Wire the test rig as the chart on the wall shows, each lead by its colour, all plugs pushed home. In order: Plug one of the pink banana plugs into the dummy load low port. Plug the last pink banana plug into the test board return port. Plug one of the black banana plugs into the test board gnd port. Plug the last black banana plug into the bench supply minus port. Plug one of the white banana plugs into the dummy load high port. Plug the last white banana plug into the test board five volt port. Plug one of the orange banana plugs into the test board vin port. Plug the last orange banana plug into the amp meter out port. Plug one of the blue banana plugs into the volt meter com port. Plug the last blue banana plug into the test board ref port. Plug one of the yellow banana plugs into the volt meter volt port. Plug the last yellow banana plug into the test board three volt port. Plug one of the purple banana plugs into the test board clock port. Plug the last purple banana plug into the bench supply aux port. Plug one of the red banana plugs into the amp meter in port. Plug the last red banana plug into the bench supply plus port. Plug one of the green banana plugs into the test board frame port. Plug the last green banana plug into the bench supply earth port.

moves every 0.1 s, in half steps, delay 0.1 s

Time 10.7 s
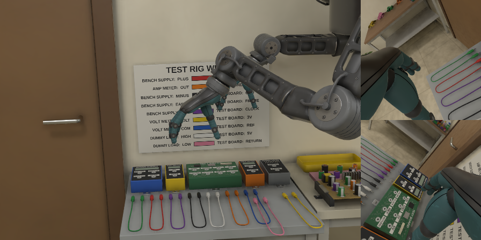C513 R541587666500600501400500495096t515488623i521606624m504606625r487607622e652535687 L503588582500600500600500504096t515512623i521394624m504394625r487393622e577559507

hold
Lm500502500
Li498500500m500519499r500511501
Li496500500m500544485r500542494
Li495500500m502554462r502563467
Lm502539457r503549448
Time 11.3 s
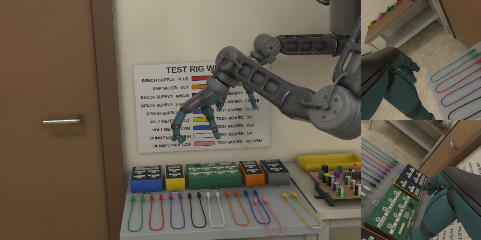C513 R541587666500600501400500495096t515488623i521606624m504606625r487607622e652535687 L503588582500600500600500504079t515512623i517394624m504441608r488440612e577559507

Li498500500m502516471r502521457
Lr501502478
Lm500501494r500499492
Lm500500495
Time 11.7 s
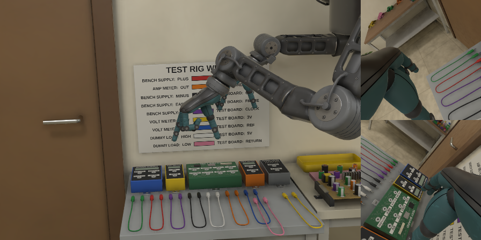C513 R541587666500600501400500495096t515488623i521606624m504606625r487607622e652535687 L503588582500600500600500504072t515512623i515395624m506457578r490460567e577559507

Rm500498500 Lr500500499
Ri498500500m500481499r500489501
Ri496500500m500456485r500458494
Ri495500500m502446462r502437467
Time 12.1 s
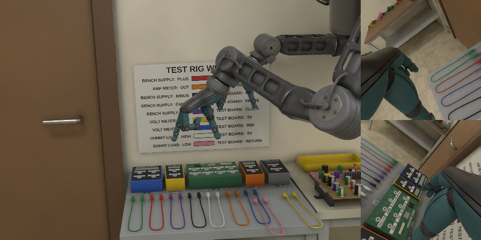C513 R541587666500600501400500495091t515488623i519605624m504582622r487588622e652535687 L503588582500600500600500504072t515512623i515394624m506456574r490460566e577559507

Rm502461457r503451448
Ri498500500m502484471r502480459
Rr501497481
Rm500499494r500499493
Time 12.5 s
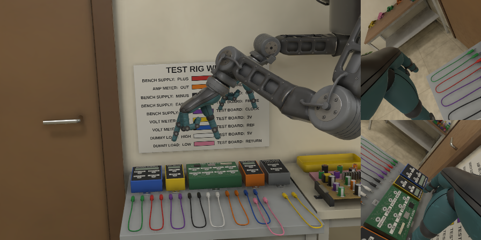C513 R541587666500600501400500495072t515488623i515605624m506544579r490540571e652535687 L503588582500600500600500504072t515512623i515394624m506456574r490460566e577559507

Rt500501500i500499500m500500495r500500495 Lt500499500i500501500
R501508490t500512501i500489501 L511508490t500488502i500511502
R503522474t500515501i500487501 L527520476t500486501i500513501
R506534454t500514501i500485501 L546532458t500486501i500515501
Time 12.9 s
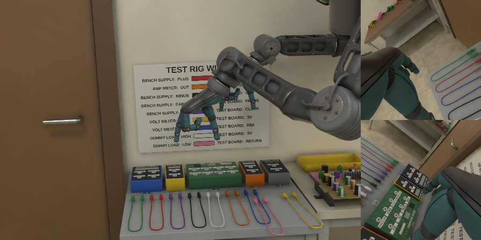C513 R541589663500600501400500494056t515498624i515595625m506544574r490540567e652536686 L505590580500600500600500505056t515502625i515405625m506456574r490460566e579560505

R507540440t500513500i500486500 L559536447t500489500i500512500
R508538430t500513500i500487500 L567532439t500488500i500512500
R507530423t500513500i500488500 L572524436t500487500i500511500
R508520420t500511500i500488500 L573514434t500489500i500512500e559486422
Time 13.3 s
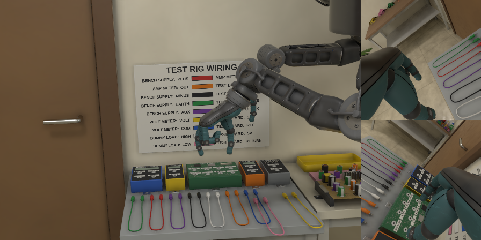C513 R542596649500600501400500495031t515514624i515578625m506544574r490540567e653543676 L519597568499600500600501505033t515487625i515421625m506456574r490460566e592560491

R508510420t500509500i500489500 L573508434t500491500i500512500e558476420
R509504418t500509500i500495500 L573502432t500491500i500512500e559470422
R509500418t500502500i500496500 L575500435t500490500i500505500e561464425
R509500418t500504500e496518460 L575500435t500491500i500506500e557456424
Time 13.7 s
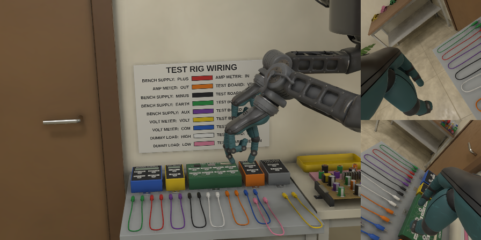C513 R544598632500600501400500495017t515524625i516569625m506544574r490540567e654548664 L535598554499600500600501504015t515475625i516434626m506456574r490460566e605554475

R509500418t500505499i500494499r500500499e488516476 L573500434t500494498i500508498r500500499
R508500428t501516496i502484496m500500497r500500497e485516488 L564500442t501481493i503523492m500500497r500500497
R507500442t500506499i500494499m500500499r500500499e482514497 L551500453t500492498i501507498m500500499r500500499
R503500464t500496501i499506501m500500501r500500501e484510504 L532500471t501485495i502511495m500500498r500500498
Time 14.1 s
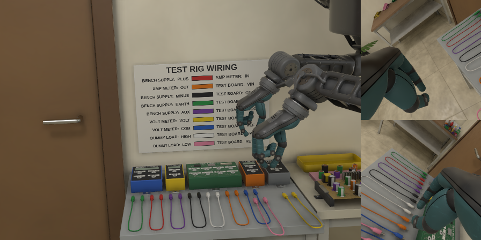C513 R546597616500600501400500495001t516534623i516558624m506544573r490540565e651551660 L549597541500600500600500505000t515461622i517448622m506456573r490460564e614543461

R502500486 L513500489t499510503i498489504m500500502r500500502
Lt499509503
L500500500t500508503
hold
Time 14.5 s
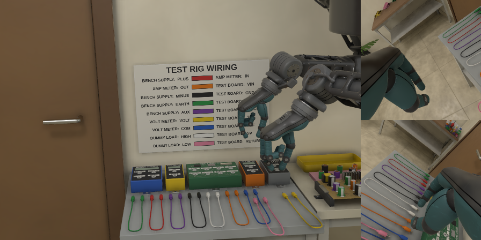C513 R546598615500600500400500495013t515527624i515566625m506544574r490540566e650552661 L550597540500600500600500505006t515469624i515439625m506456574r490460566e615541459

B501500498
B502500493
B504500487
B507500479
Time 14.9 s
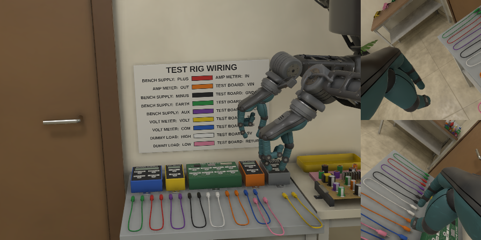C513 R546598616500600500400500497013t515527624i515566625m506544574r490540566e650552660 L548597541500600500600500503006t515469625i515439625m506456574r490460566e612541459

B510500472
B513500465
B515501459
B517502453
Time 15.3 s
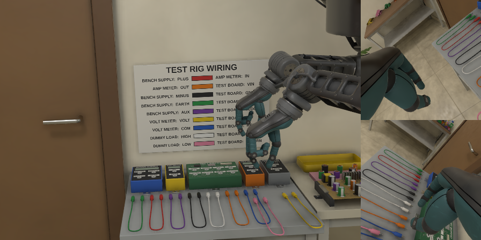C513 R545598623500600500400500506013t515527624i515566625m506544574r490540566e653552656 L540597548500600500600500493006t515469625i515439625m506456574r490460566e595541460

B520502447
B523503442
B525505437
B527507432
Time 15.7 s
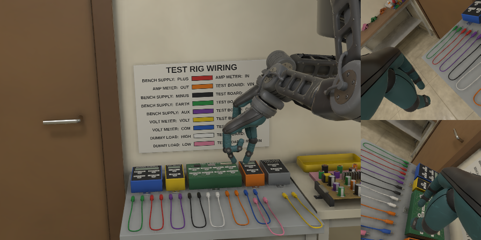C513 R543597633500600500403500523013t515527624i515566625m506544574r490540566e656552648 L526597560500600500597500477006t515469625i515439625m506456574r490460566e566541464

B529508427
B532510423
B533514420
B534517418
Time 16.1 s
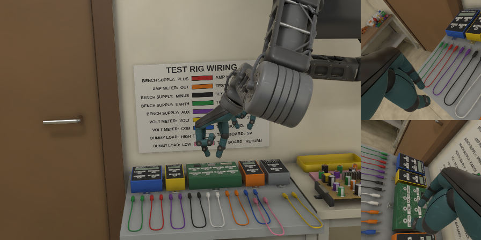C513 R543597646500600500411500546013t515527624i515566625m506544574r490540566e655552634 L508597579500600500588500453006t515469625i515439625m506456574r490460566e528541474

B534518416
B534521414
B533524413
B532526413
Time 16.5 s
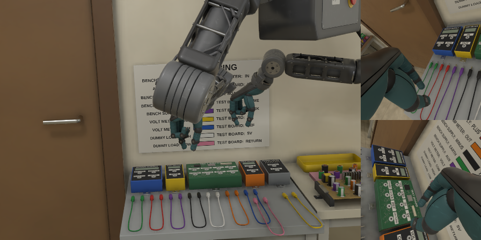C513 R544598653500600500424500565013t515527624i515566625m506544574r490540566e650552615 L495597596500600500576500435006t515469625i515439625m506456574r490460566e486541492

B530528413
B527530413
B525530414
B523530416
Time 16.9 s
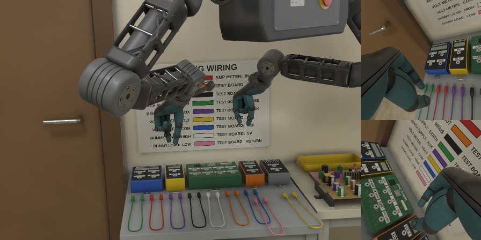C513 R546598657500600500445500584013t515527624i515566625m506544574r490540566e640552594 L484597616500600500554500416006t515469625i515439625m506456574r490460566e450541516

B519531419
B516531422
B514529425
B511527429
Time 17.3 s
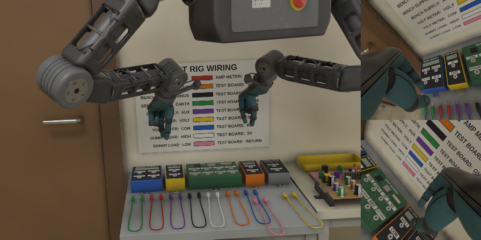C513 R550598656500600500463500593013t515527624i515566625m506544574r490540566e626552573 L480597629500600500536500407006t515469625i515439625m506456574r490460566e424541541

L502500500 B509526434
B507524439
B505521444
B503518449
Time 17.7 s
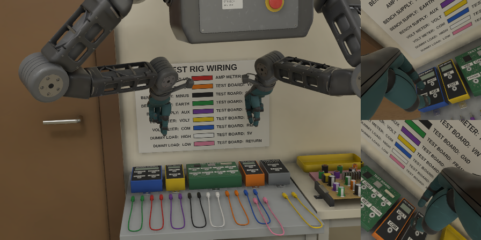C513 R553597653500600500480500598013t515527624i515566625m506544574r490540566e613552557 L480597639500600500519500402006t515469625i515439625m506456574r490460566e408541562

B502516455
B502514462
B501511469
B500508475
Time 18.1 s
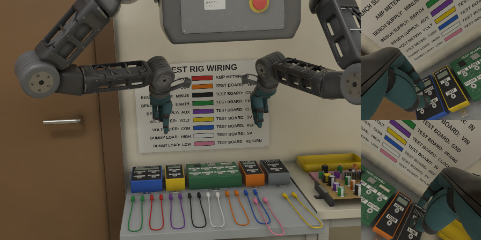C513 R556597650500600500492500600013t515527624i515566625m506544574r490540566e604552547 L481597644500600500507500400006t515469625i515439625m506456574r490460566e402541576

B500506482
B500504489
hold
hold
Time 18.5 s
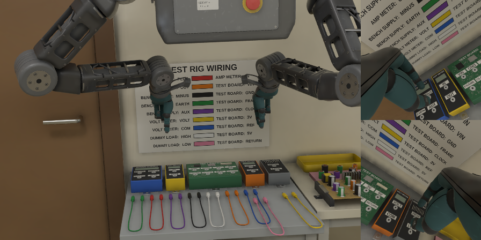C513 R557598648500600500496500600013t515527624i515566625m506544574r490540566e601552544 L482597645500600500504500400006t515469625i515439625m506456574r490460566e400541580

hold
hold
hold
hold
R502500476 L526508488500514500500
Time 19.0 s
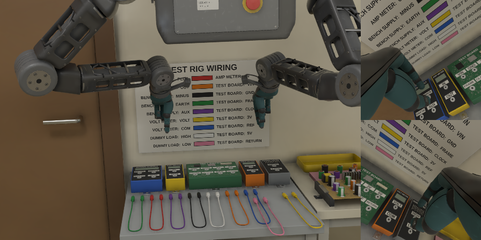C513 R557598648500600500496500600013t515527624i515566625m506544574r490540566e602552544 L482597645500600500504500400006t515469625i515439625m506456574r490460566e400541580

R502500451 L552516476500526500500
R502502435503492495500 L566520467500532500500
R501502438508484492500 L563520471500534500500
R500500442514478487500 L558518474500532500500
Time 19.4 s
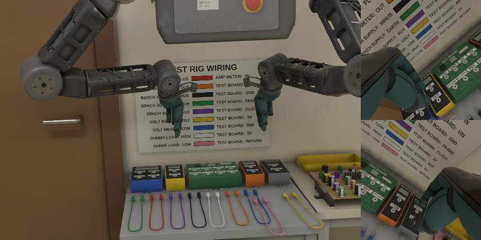C513 R557597636504600504488496599013t515527624i515566625m506544574r490540566e606542534 L495602639500600500479500402006t515469625i515439625m506456574r490460566e404545581

R502500445519472484500 L554518475500528500500
R500502444519470484500e555438473 L552516474500528500500
R501502447519468484500e570444493 L552516476500528500500
R501502447519468482500e578450510 L552516476499528498500
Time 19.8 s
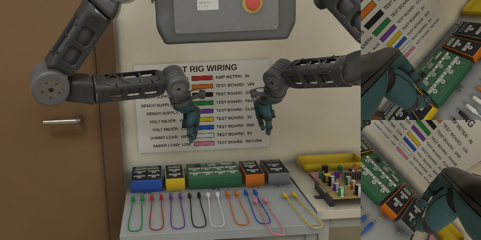C513 R558597626513598518469487594013t515527624i515566625m506544574r490540566e617529529 L505605634499600501462500407006t515469625i515439625m506456574r490460566e409550582

R501502447519470482500e579456522 L554516475499528498500
R499502446517470484500e576464532 L552516476500528500500
R501502447517468484500e574470542 L552516476500528500500
R503502447519468482500e571476551 L552516476500526500500
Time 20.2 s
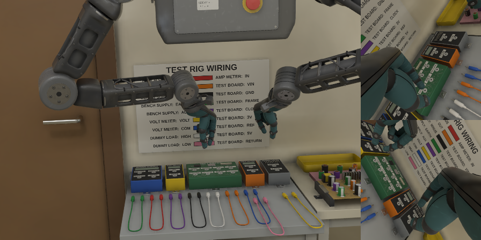C513 R558597615518592534446481582013t515527624i515566625m506544574r490540566e634521535 L516608629500600500444500417006t515469625i515439625m506456574r490460566e414553585

R503502447519470482500e566484558 L552516476500526500500
R503502449519470482500e557490560 L554516475498528500500
R503504449519468482500e548496562 L552516476498528500500
R503504447519468484500e539498558 L552516476500528500500
